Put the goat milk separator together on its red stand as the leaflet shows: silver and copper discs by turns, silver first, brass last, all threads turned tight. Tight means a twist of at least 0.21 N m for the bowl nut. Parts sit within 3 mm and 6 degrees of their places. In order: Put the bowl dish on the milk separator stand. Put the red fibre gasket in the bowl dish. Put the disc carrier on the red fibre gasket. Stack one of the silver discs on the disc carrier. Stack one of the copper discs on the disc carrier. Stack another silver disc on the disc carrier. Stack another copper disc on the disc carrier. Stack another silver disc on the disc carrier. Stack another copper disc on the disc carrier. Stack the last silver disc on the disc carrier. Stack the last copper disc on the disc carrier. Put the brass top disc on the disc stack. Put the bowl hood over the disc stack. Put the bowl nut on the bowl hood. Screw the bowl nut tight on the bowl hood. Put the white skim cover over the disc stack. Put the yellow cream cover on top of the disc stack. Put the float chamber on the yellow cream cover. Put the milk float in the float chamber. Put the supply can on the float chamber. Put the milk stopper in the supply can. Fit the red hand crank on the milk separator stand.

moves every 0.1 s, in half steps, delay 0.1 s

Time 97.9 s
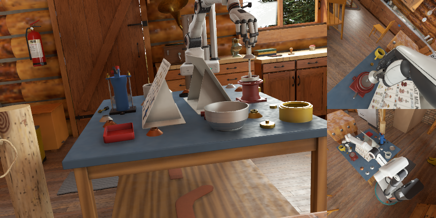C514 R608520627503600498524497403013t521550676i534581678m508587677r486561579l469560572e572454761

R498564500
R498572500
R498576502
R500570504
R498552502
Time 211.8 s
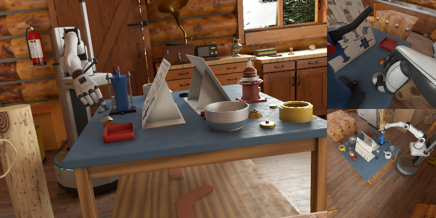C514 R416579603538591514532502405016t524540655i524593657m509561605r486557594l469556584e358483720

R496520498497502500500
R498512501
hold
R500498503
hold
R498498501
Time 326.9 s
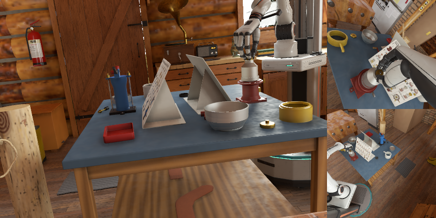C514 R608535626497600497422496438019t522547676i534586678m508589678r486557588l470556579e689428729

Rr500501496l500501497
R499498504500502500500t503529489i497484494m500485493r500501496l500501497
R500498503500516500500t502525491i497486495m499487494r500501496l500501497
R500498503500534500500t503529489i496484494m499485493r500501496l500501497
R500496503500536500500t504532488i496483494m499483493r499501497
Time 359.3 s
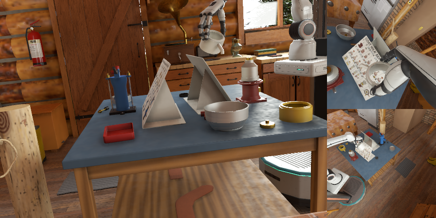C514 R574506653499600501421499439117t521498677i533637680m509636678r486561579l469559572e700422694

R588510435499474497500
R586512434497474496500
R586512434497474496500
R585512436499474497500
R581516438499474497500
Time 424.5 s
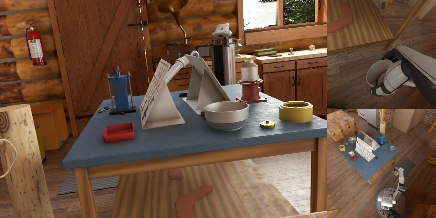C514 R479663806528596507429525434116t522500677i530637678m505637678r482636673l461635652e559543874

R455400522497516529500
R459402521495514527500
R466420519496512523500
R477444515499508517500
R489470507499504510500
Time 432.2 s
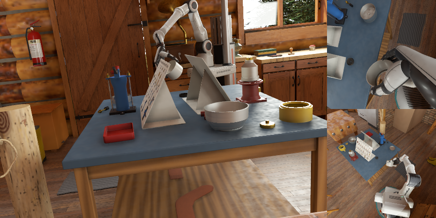C514 R511554772565551444435576494115t521500677i530637678m505638678r482635673l461635652e561443870

R555508452496530452500
R553508456499530452500
R550506459500528450500
R547504459501528449500
R545502459501528452500
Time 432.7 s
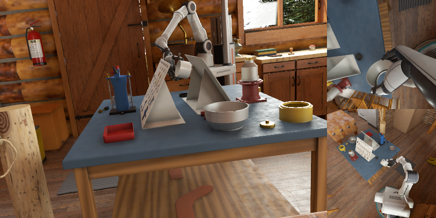C514 R524555760564522426472596504115t521500677i530637678m505638678r482635673l461635652e558446864

R542502462503526453500
R544504463504526451500
R538504464505526450500
R534504466505526450500
R533502467507524448500
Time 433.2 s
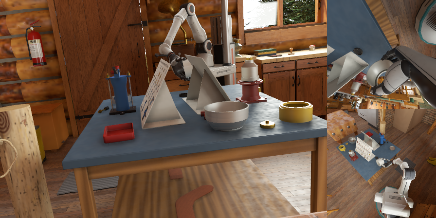C514 R534556747547499412519598509115t521500677i530637678m505638678r482635673l461635652e554450857

R531502469507524448500t502533500r501497500
R528504469508524450500
R527506471508522450500
R525506474508522450500
R521506475508522450500
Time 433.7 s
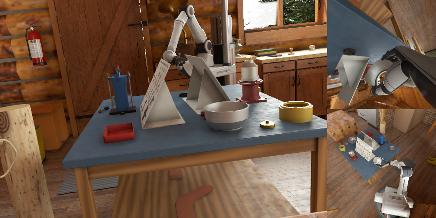C514 R541557737518489402568574504115t522500677i530637678m506638678r483635673l461635652e552455848

R519508477508520450500
R519510477507520448500
R515510479507520448500i499481502r500496500
R513512482508518450500
R510514482508518450500
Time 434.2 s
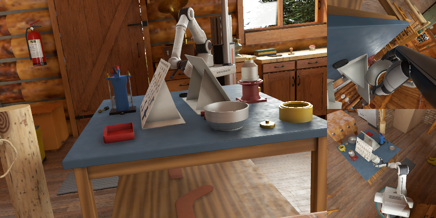C514 R544562730493494400594533492115t523500677i530637678m506637678r482635673l461635652e551461841

R508516484506518453500r500495501
R509530486505516460500
R506540492504510470500
R504540495503506484500
R500534500500502494500t498533500r501497500
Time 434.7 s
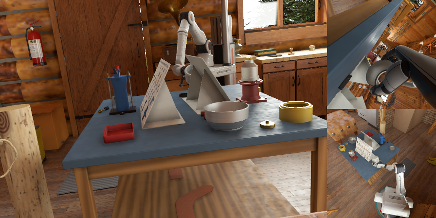C514 R545571726480504402598502480115t524500677i530637678m506637678r482634673l461635652e549469832

R500522503
R500510503
R500502503
hold
R500498503
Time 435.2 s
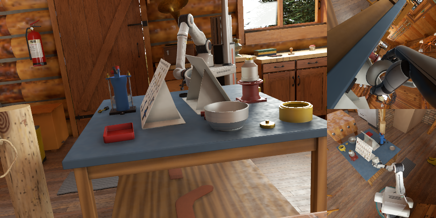C514 R545575726480503402598501480115t523500677i530637678m506637678r483634673l461635652e548472830

Rt497534500r500496500
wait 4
R500496503r501495501
hold
R502496504
hold
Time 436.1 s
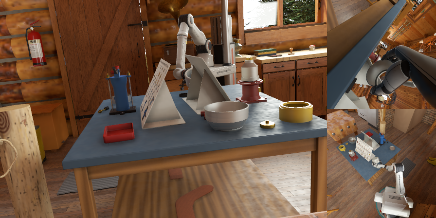C514 R545575726480504402598501480115t522500677i530637678m506637678r483634673l461635652e548472830

R500496503
R499500502t497531500i500483502m500491500r500496500
R498512499t497527500i500485501m500492500
R501526496t497524500i500487501m500493500r501497500
R501530496498502499500t498522500i499488501m500494500
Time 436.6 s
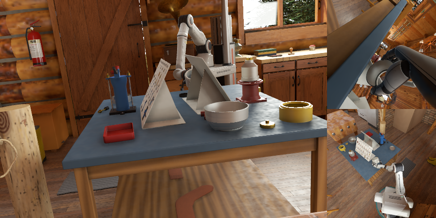C514 R545578725480504402598501480116t521500677i530636678m506637678r482635673l461635652e547475829

R501528498t498521501i499489502
R500520503t498520501i499490502m500495500
R500514506r500497501
R502512507t498519501
R502512507t499514501i500492501m500496500r500498500
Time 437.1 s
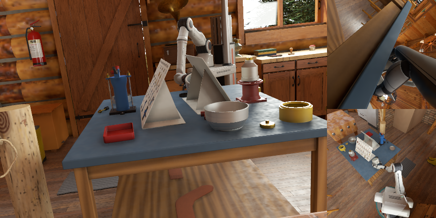C514 R545584725479503402598500479116t520499677i530637678m506637678r483635673l461635652e545480826

Rt501505500i500497500m500499500r500498500
Rt502500500i500501500m500501500r500499500l500501500
Rt502500500i500502500m500502500r500501500l500502500
Rt500499500i500502500m500502500r500502500l500502499
Rt500498500i500502500m500503500r500502500l500502499
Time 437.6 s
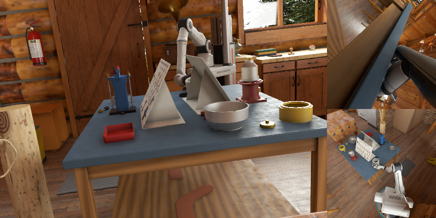C514 R545585726479503402598500479121t522497676i530639678m505639678r482638672l461635652e545481825

Rt500493500i500505500m500506500r500506500l500506497
Rt500491500i500507500m500508500r500509500l499510495
Ri500503500m500504500l499509495
Ri500501500l499508496
R499498504t500499500m500501500r500501500
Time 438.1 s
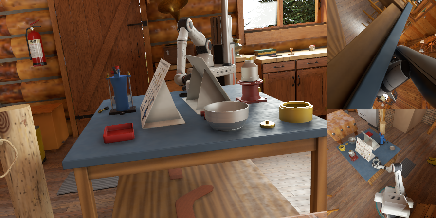C514 R545585726479503402598500479136t521487676i530646678m505646678r482647672l461642649e545481825

R501498514t500497499i500503499m500503500r500503500l499506497
R505496525
R506496531
R506496531
R506496531
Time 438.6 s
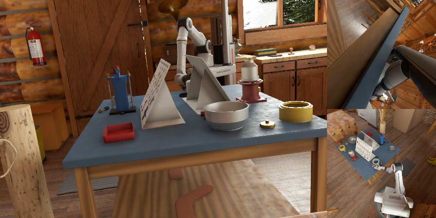C514 R546585732479503402598500479136t521484675i530649677m505649678r482650672l460647646e544479827

R507496532
R507496535
R506494539
R508492546
R510492550
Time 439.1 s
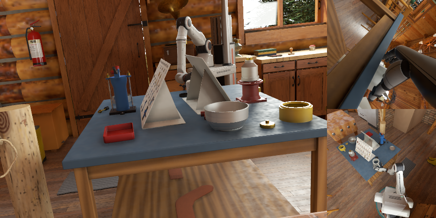C514 R548584742480503402598500480136t521484675i530649677m505649678r482650672l460647646e543476831

R509492549
R507492542
R505494525
hold
hold
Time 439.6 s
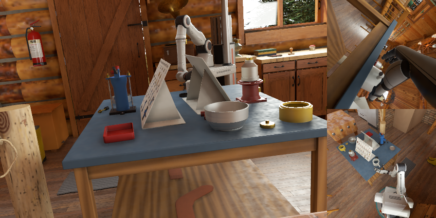C514 R550583750480503402598500480136t521484675i530649677m505649678r482650672l460647646e542473834

hold
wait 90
R500478506
R501458511
R503444513
R502438510
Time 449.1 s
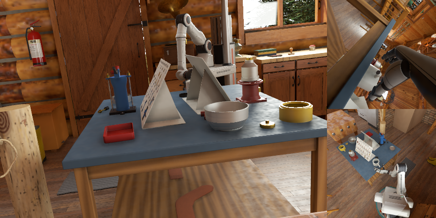C514 R550577751479503402598500479136t521484675i530649677m505649678r482650672l460647646e545467838

R500424506
R499410504
R500406503
R500408503
R502424501
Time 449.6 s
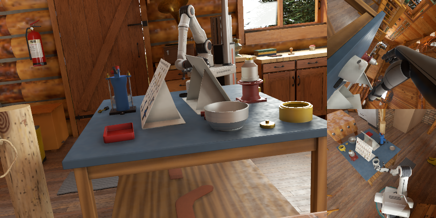C514 R550555752479504402598500479136t521484675i530649677m505649678r482650672l460647646e557450854

R500444503
R500472503
hold
R500498500
hold
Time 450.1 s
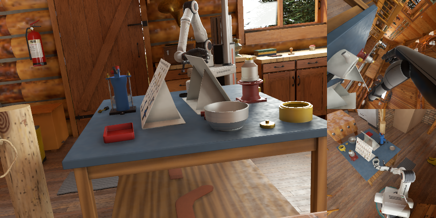C514 R550546753479504402598500479136t521484675i530649677m505649678r482650672l460647646e562446859

hold
hold
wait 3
Rr500497501
Ri502500500m501500500r500466500l501486506
Ri503500500m503500500r501424477l505444506
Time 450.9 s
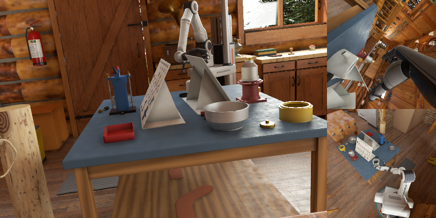C514 R550545752479503402598500479136t521484675i530649677m505649678r482646673l460646647e561447859

Rm503500500r503420440l510415474
Rr503453427l508433436
Rr502487452l504474440
Rl500499468
Rl501501494
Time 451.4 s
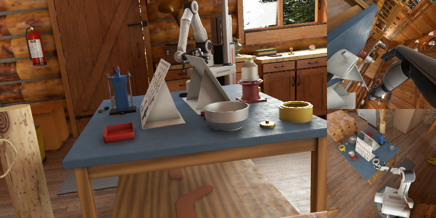C514 R550545752479503402598500479136t521484675i533649677m509649678r486557595l470554589e561447859

Rr500500498l501500497
hold
hold
Rl500501499
Rl500501499
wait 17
R501496496495496512500t500502501i500498501m500498500
R503494490489492525500
R506492484486488535500
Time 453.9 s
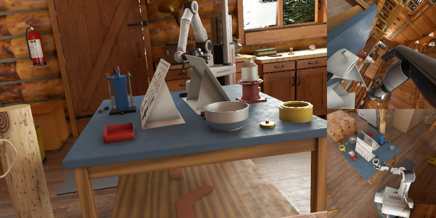C514 R551545751481499402598506481136t521485675i533648677m509648678r486557593l470555585e561447858

R508488478484484544500
R509486476479482550500
R512486476476480553500
R514486477475480555500
R515486479474480553500
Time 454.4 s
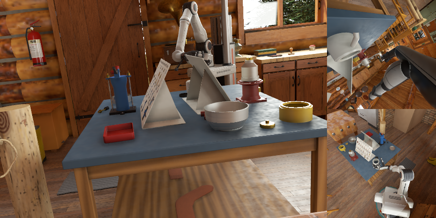C514 R554541745500479402590543491136t521486676i533647678m509647678r486557593l470555585e560448856

R517488480473480551500
R517488480472478552500
R517488483472478552500
R519490487470478551500
R520492488470476548500
